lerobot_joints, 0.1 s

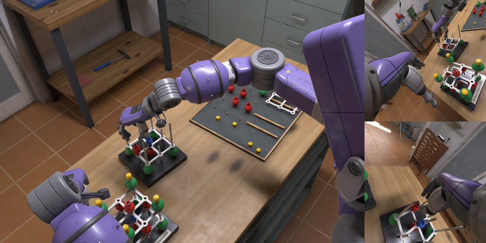R joints 115 37 -97 76 69 -48 36, 683 -165 170, 10 0 -100, 97 22 10, 26, tips 15 26 124, 24 67 125, 6 67 125, -10 40 66. L joints 103 25 -44 62 75 -86 -24, 645 132 276, 0 0 -100, -62 79 0, 96, tips 15 12 123, 21 -106 124, 4 -106 125, -13 -107 122. Torso joints 457. Base. Camera 246 419 978, 28 -63 -73, -93 -35 -6
{"right_j1.pos": 114.7, "right_j2.pos": 37.3, "right_j3.pos": -96.7, "right_j4.pos": 75.9, "right_j5.pos": 68.6, "right_j6.pos": -48.2, "right_j7.pos": 35.5, "right_grip.pos": 27, "right_thumb_x.pos": 14.9, "right_thumb_y.pos": 26.5, "right_thumb_z.pos": 124.0, "right_index_x.pos": 23.8, "right_index_y.pos": 66.8, "right_index_z.pos": 125.2, "right_middle_x.pos": 6.2, "right_middle_y.pos": 67.2, "right_middle_z.pos": 125.1, "right_ring_x.pos": -10.3, "right_ring_y.pos": 39.9, "right_ring_z.pos": 65.9, "left_j1.pos": 102.6, "left_j2.pos": 24.9, "left_j3.pos": -44.2, "left_j4.pos": 61.5, "left_j5.pos": 74.8, "left_j6.pos": -86.2, "left_j7.pos": -23.9, "left_grip.pos": 100, "left_thumb_x.pos": 15.1, "left_thumb_y.pos": 12.0, "left_thumb_z.pos": 123.1, "left_index_x.pos": 21.1, "left_index_y.pos": -105.7, "left_index_z.pos": 124.2, "left_middle_x.pos": 4.0, "left_middle_y.pos": -106.2, "left_middle_z.pos": 125.3, "left_ring_x.pos": -12.5, "left_ring_y.pos": -106.9, "left_ring_z.pos": 121.5, "t1.pos": 457.3, "forward.pos": 0.0, "left.pos": 0.0, "turn_left.pos": 0.0}

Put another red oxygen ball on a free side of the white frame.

{"right_j1.pos": 118.0, "right_j2.pos": 40.8, "right_j3.pos": -94.6, "right_j4.pos": 79.0, "right_j5.pos": 71.7, "right_j6.pos": -52.3, "right_j7.pos": 32.7, "right_grip.pos": 26, "right_thumb_x.pos": 15.1, "right_thumb_y.pos": 26.3, "right_thumb_z.pos": 123.9, "right_index_x.pos": 23.8, "right_index_y.pos": 66.9, "right_index_z.pos": 125.2, "right_middle_x.pos": 6.2, "right_middle_y.pos": 67.3, "right_middle_z.pos": 125.0, "right_ring_x.pos": -10.3, "right_ring_y.pos": 40.3, "right_ring_z.pos": 65.3, "left_j1.pos": 102.6, "left_j2.pos": 24.9, "left_j3.pos": -44.3, "left_j4.pos": 61.6, "left_j5.pos": 74.8, "left_j6.pos": -86.2, "left_j7.pos": -23.9, "left_grip.pos": 100, "left_thumb_x.pos": 15.1, "left_thumb_y.pos": 12.0, "left_thumb_z.pos": 123.1, "left_index_x.pos": 21.1, "left_index_y.pos": -105.7, "left_index_z.pos": 124.2, "left_middle_x.pos": 4.0, "left_middle_y.pos": -106.2, "left_middle_z.pos": 125.3, "left_ring_x.pos": -12.5, "left_ring_y.pos": -106.9, "left_ring_z.pos": 121.5, "t1.pos": 457.5, "forward.pos": 0.0, "left.pos": 0.0, "turn_left.pos": 0.0}
